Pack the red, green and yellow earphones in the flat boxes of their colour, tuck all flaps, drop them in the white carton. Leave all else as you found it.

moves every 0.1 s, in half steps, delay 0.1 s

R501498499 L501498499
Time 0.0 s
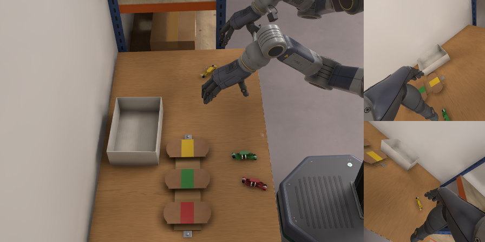C550 R544764566500600500400500499096t515488623i521606624m504606625r487607622l472604602e613761611 L527748489500600500600500501096t515512623i521394624m504394625r487393622l472396602e603749509

Rm500498500
Ri498500500m500481499r500489501l500498501 L503500497
Ri496500500m500456485r500458494l502476507 L503500497
Ri495500500m502446462r502437467l506446496
Rm502461457r503452448l507440467
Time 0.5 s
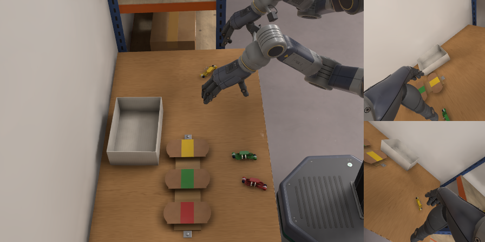C550 R544764566500600500400500499084t515488623i518605624m504570616r487574619l473587608e613760611 L527748489500600500600500501096t515512623i521394624m504394625r487393622l472396602e603749509

Ri498500500m502484471l505464455
Rl501491466
Rm500499494l500501485
Rm500500495r500500498l500501496
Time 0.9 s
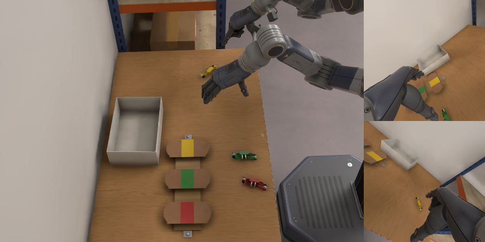C550 R544764566500600500400500499071t515488623i515605624m506543578r490540571l479538563e613760611 L527748489500600500600500501096t515512623i521394624m504394625r487393622l472396602e603749509

Rr500500496l500501498 B503503498
Rr500501497 B511510492
Rr500500498 B522519485
Rr500500499 B533527478
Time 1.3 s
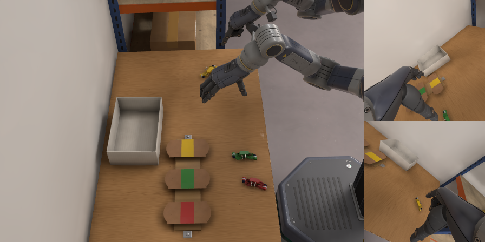C550 R543763566500600500400500501072t515488623i515606624m506543574r490540567l478539560e612760609 L525747489500600500600500499096t515512623i521394624m504394625r487393622l472396602e601749508

B541533473
B545537469
B546538468
B545536470
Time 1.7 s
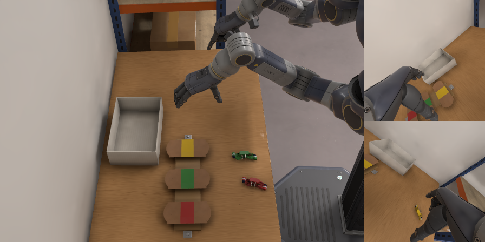C550 R529764559500600500400500509072t515488623i515606624m506543574r490540566l478539560e603760599 L504748484500600500600500491096t515512623i521394624m504394625r487393622l472396602e585749499

B541532473
B533527477
B523519483
B512510491
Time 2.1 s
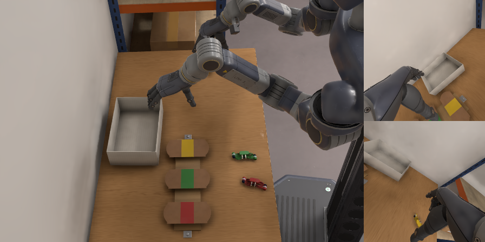C550 R517764556501600500401501517072t515488623i515606624m506543574r490540566l478539560e594760588 L486748483501600500599499483096t515512623i521394624m504394625r487393622l472396602e567749490

hold
hold
hold
hold
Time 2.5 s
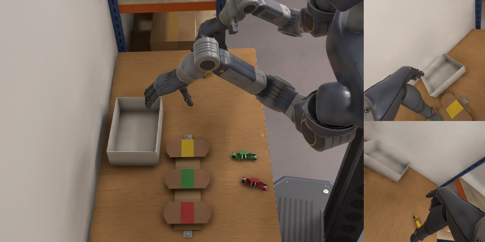C550 R517763556500600500402500518072t515488623i515606624m506543574r490540566l478539560e593761587 L486747484500600500598500482096t515512623i521394624m504394625r487393622l472396602e564749489

hold
hold
R503498497
hold
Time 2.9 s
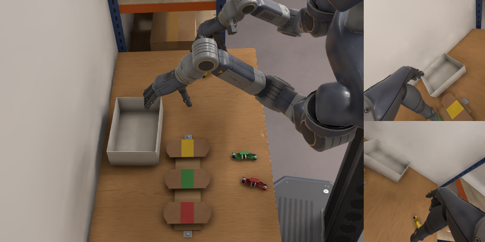C550 R516764556500600500402500518072t515488623i515606624m506543574r490540566l478539560e592760587 L485748483500600500598500482096t515512623i521394624m504394625r487393622l472396602e564749489

hold
hold
hold
L497496497501500501500
L493490495501502504500
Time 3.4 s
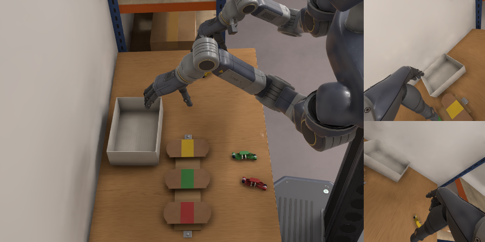C550 R516764556500600500402500518072t515488623i515606624m506543574r490540566l478539560e593760587 L485748483500600500598500482096t515512623i521394624m504394625r487393622l472396602e564749489

L486482494501504507500e482502492
L479474492500506511500e472506488
L473470492499508514500e467506485
L469464490501510516500e462502483
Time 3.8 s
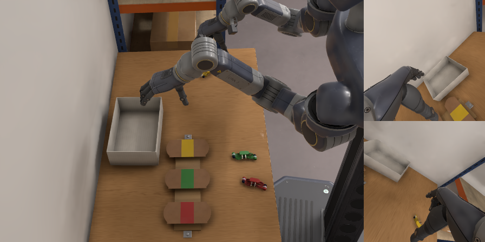C550 R516764556500600500402500518072t515488623i515606624m506543574r490540566l478539560e593760587 L482744483495600500598505479096t515512623i521394624m504394625r487393622l472396602e560749488

L468458489501512518500e457504477
L465454486498512521500e453506470
L464452484495514524500e450510464
L462450483493516525500e446506460
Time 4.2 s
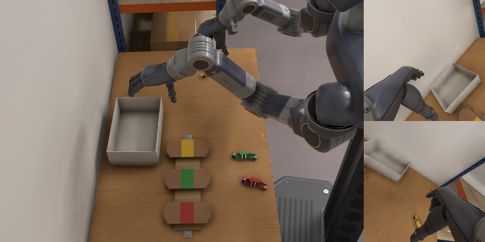C550 R516764556500600500402500518072t515488623i515606624m506543574r490540566l478539560e593760587 L474735481481598500594518471096t515512623i521394624m504394625r487393622l472396602e551750483

L463448480491518525500e442506452
L464448479486520526500e441504445
L468454478482522525500e443506438
L473462479481524523500e445508431
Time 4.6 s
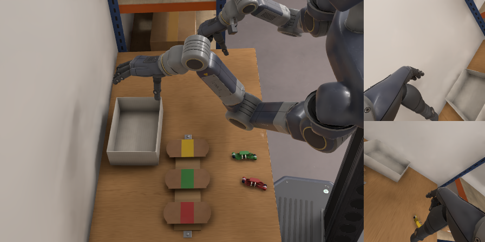C550 R516764556500600500402500518072t515488623i515606624m506543574r490540566l478539560e593760587 L464724477463593496584532457096t515512623i521394624m504394625r487393622l472396602e539751473

L474470478479524522500e448508423
L475480476477526519500e452508416
L478492476471526516500e458506411
L483506475470526512500e466506404
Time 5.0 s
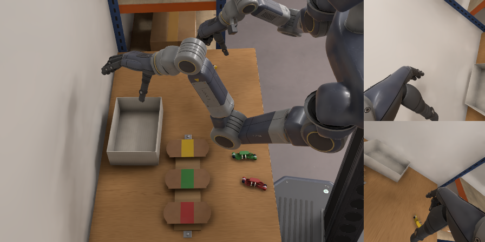C550 R516764556500600500402500518072t515488623i515606624m506543574r490540566l478539560e593761587 L458717472447584489569535437096t515512623i521394624m504394625r487393622l472396602e528753456

L486520473470528506500e473506400
L489534467469528502500e481506397
L494548462470528497500e491504396
L499560457471528492500e501504395
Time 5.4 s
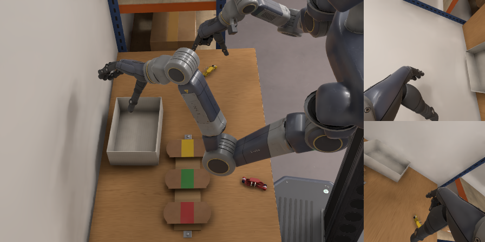C550 R516764556500600500402500518072t515488623i515606624m506543574r490540566l478539560e593761587 L454721466440577481552520417096t515512623i521394624m504394625r487393622l472396602e521754435

L503570453474526486500e508502397
L511580447478524482500e517504400
L518588443481524479500e527504402
L526590440483524475500e532500405
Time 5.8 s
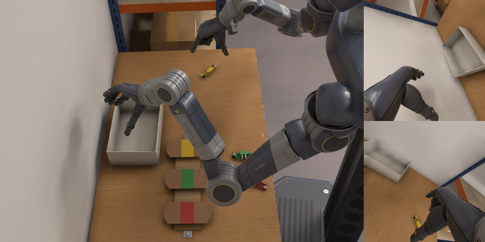C550 R516764556500600500402500518072t515488623i515606624m506543574r490540566l478539560e593761587 L454736456443578476536498407096t515512623i521394624m504394625r487393622l472396602e523755412

L534590439488520473500e537498414
L541590438494518470500e543500420
L548586440497516470500e547500427
L555582441501514469500e549498435
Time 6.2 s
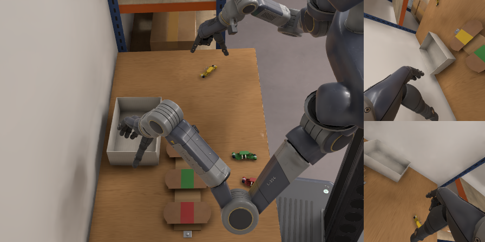C550 R516764556500600500402500518072t515488623i515606624m506543574r490540566l478539560e593761587 L461757443455586477518483403096t515512623i521394624m504394625r487393622l472396602e532755393

L557576447504512469500e550498443
L559568451507508472500e550498448
L558560457508506473500e548498455
L558552463511506474500e547498462
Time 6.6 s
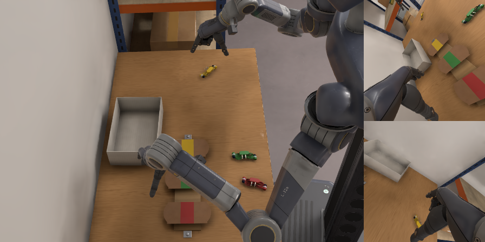C550 R516764556500600500402500518072t515488623i515606624m506543574r490540566l478539560e593761587 L474774432473595482505483402096t515512623i521394624m504394625r487393622l472396602e544755380

L555544468512504478500e545498469
L552536474512502481500e541498473
L546530479511500482500e536498477
L540526482511500485500e530498483
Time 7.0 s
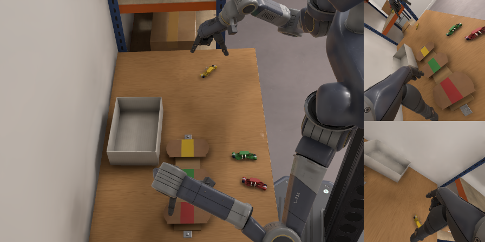C550 R516764556500600500402500518072t515488623i515606624m506543574r490540566l478539560e593760587 L487785425489599491500491400096t515512623i521394624m504394625r487393622l472396602e554755372

L533520486510500488500e526500487
L527514491507500490500e519500491
L520508495505500493500e513498493
L511504498e507498496
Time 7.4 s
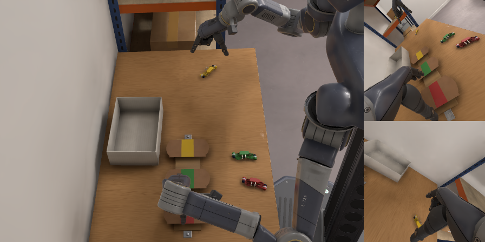C550 R516764556500600500402500518072t515488623i515606624m506543574r490540566l478539560e592761587 L494790422498600499499499400096t515512623i521394624m504394625r487393622l472396602e560755369

L504502499501500499500
hold
hold
L503498500
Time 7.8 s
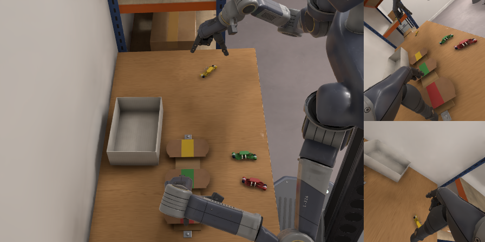C550 R516764556500600500402500518072t515488623i515606624m506543574r490540566l478539560e593761587 L496790422500600500499500400096t515512623i521394624m504394625r487393622l472396602e561755369

hold
R505500493500496500500t500506502i500494502 Lt500496501i500505501m500505500r500505500l500503502
R508502473497488500500t500512502i500489502
R515508445493478498500t500511501i500488501 Lt500496501i500507501m500505500r500505500l500503502
R522512415490466498500t500511500i500489500 Lt500494500i500505500m500505500r500505500l500504502
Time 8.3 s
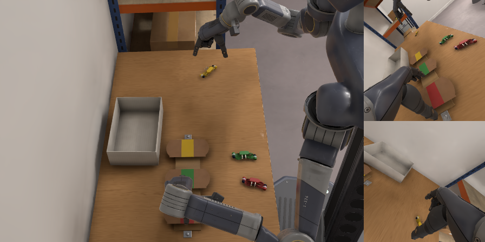C550 R517764552501600499401501512058t515497625i515596626m506543574r490540566l478539560e592761586 L496790422500600500500500400095t515508624i521400625m504398625r488398622l472398604e561755369

R525514395487458498500t500509499i500490499e491518481 Lt500496501i500501500m500501500r500505500l500504502
R527514391485456498500t500510500i500489500e487516480 Lt500484502i500506501m500504500r500503500
R527516391486454497500t500511500i500488500e482518478 Lt500497500i500502500m500501500
R527518391486454497500t500511500i500490500e477518478 L503498500500498500500t500487501i500507501m500504500
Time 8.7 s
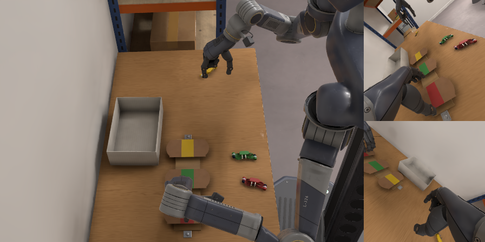C550 R523767529504599490402502480039t515509625i515582625m506543574r490540566l478539560e590765582 L496790422500600500499500400078t515497626i521406626m504403625r488403622l472402606e561755369

R527522393486456497500t500509500i500495500e474516475 Lt500507498i500497499m500501500
R527524393487458495500t500501500i500496500e470514473 Lt500507499
R525526392489458494500t500512498i501484497m500500498r500500498l501500498
R525530392488456492500t500500499i500499500m500500501r500500499l501500500
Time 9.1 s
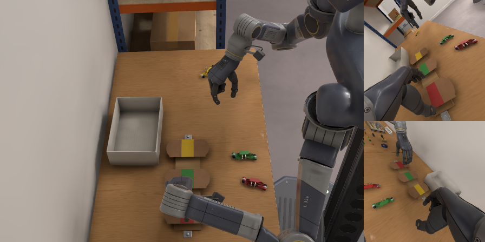C550 R529772505512598484414502449025t515518625i515573625m506543574r490540566l478539560e584768577 L496790422500600500500500400082t515501625i521404625m504404625r488403622l472403606e562755369

R525534392488456492500t499500500m500500501
R525536392489458491500t500496501r500500501
R527538391489458491500e446500460
R525540392490458493500 L504498502
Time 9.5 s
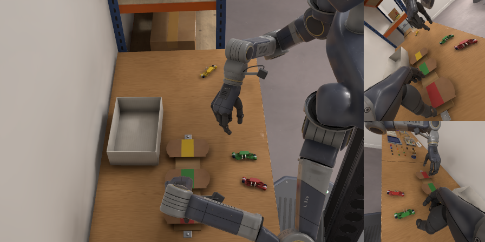C550 R535780481525595482436503423024t515519624i516573625m506543574r490540566l479539560e574770569 L496790422500600500500500400084t515503625i521404625m504404625r488403622l472403606e562755369

R524542393492458491500
R525542395492460491500
R522538403492464491500
R518528426493472493500
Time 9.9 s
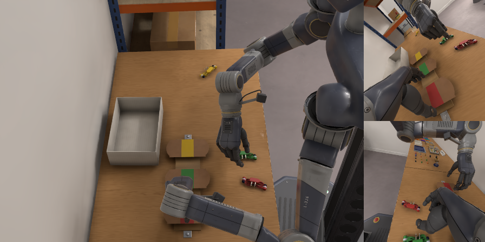C550 R541789457537592487463502407024t515519625i516573626m506543574r490540566l479539560e561769557 L496790422500600500500500400084t515503625i521404625m504404625r488403622l472403606e562755369

R510516452494482497500
R504506480
hold
hold
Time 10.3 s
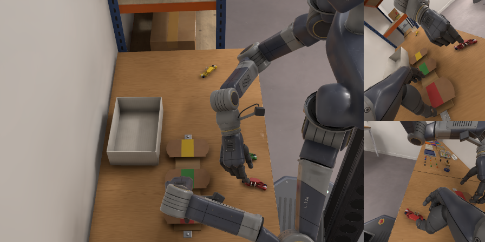C550 R543792448541591489474500403024t515519625i516573626m506543574r490540566l479539560e555768549 L496790422500600500500500400084t515503625i521404625m504404625r488403622l472403606e562755369

hold
R501500501
hold
R503500503 L504498502
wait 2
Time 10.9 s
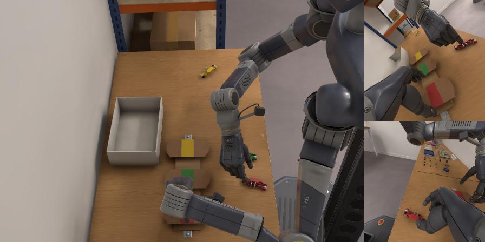C550 R543793449541591489474500404024t515519625i516573626m506543574r490540566l479539560e556768549 L496790422500600500500500400084t515503625i521404625m504404625r488403622l472403606e562755369

hold
R504522502500498500500e506502503 L500520500
R507544502499496499500e514510503 L497542500499500501500
R506548503 L499546501
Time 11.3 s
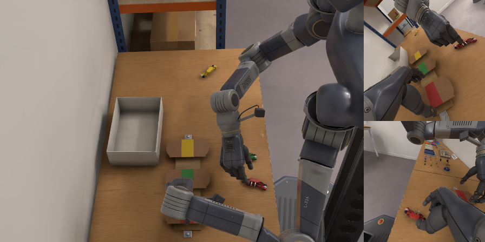C550 R543796449541591489475500403024t515519625i516573626m506543574r490540566l479539560e556768549 L496793422500600500500500400084t515503625i521404625m504404625r488403622l472403606e562756369

R504538502 L500538500
R503530500 L501528501
R501524501 L503524500
R503514503 L504514502
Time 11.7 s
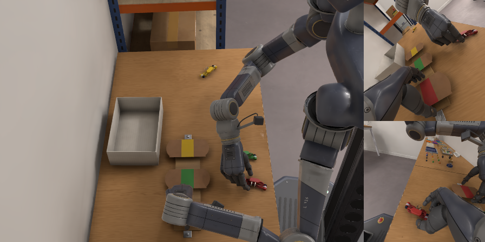C550 R544804449541590489475500403024t515519625i516573626m506543574r490540566l479539560e560771549 L496801422500600500500500400084t515503625i521404625m504404625r488403622l472403606e564759371

hold
L501498501
R503502500t499500500
Rt499505500i499496500 Lt500497500i500505500m500504500r500504500l500501501
Rt499513500i500488500 Lt500489500i500513500m500512500r500512500l501508503
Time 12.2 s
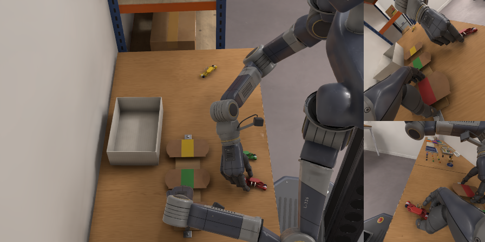C550 R544805449541590489475500403024t516519625i516573626m506543574r490540566l479539560e561772549 L496803422500600500500500400084t515503625i521404625m504404625r488403622l472403606e564760372

Ri500488500 Lt500489500i500513500m500512500r500512500l501510503
Rt499512500i500493500 Lt500490500i500512500m500512500r500512500l500513502
Rt499502499i500498499 Lt500503500i500499500m500512500r500499500l499509500
Rt499508497i501491497m500500499r500500499l500500499 Lt500501500i500501500m500508500r499500500l500505499
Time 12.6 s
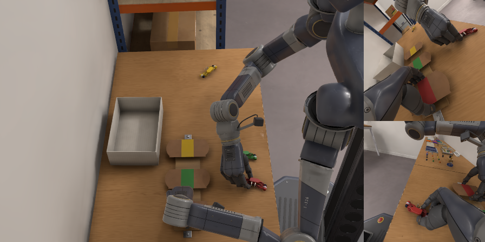C550 R544805449541590489475500403011t517527626i515564626m506543574r490540566l479539560e560772549 L496803422500600500500500400063t515495625i521416625m504417625r488415622l473415610e564760372

Rt500515495i503484495m500500497r500500497l500500497 Lt500492500i500503500m500498500r500501500l500501499
Rt500520494i503482494 Lt500484500i500508500m500497500r500502500
R501500501t500520494m500500497r500500497l501500497 L501496501t500480499i500510500m500499499r501503500
R501488501m500500497r500500497 L501486501t500483499i500510499l500501500
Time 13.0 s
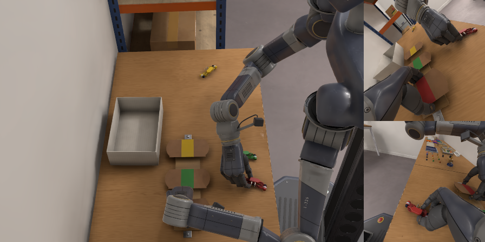C550 R544805449541590489475500403009t517528625i516561625m506543572r490540564l479539557e561772549 L496803422500600500500500400059t516493625i521417625m504421625r487416622l473420609e564760372

R501470501i503483494m500500497r500500497l500500498 L501472501500502500500t501481498i500513499m500504499r500503500l500503500
R497450508500502500500t500514496i502488496m500500497r500500497l500500498 L507458505501504501500t501482498i500513499m500505500r500503500
R488436517501506501500t500509498i501493498m500500497r500500497l500500498 L514448509501508501500t501486497i499514498m500508499r500503500e493480487
R472434537501512504500m500500497l500501498 L529450520504520504500i499514498r500504500l500502500e495482488
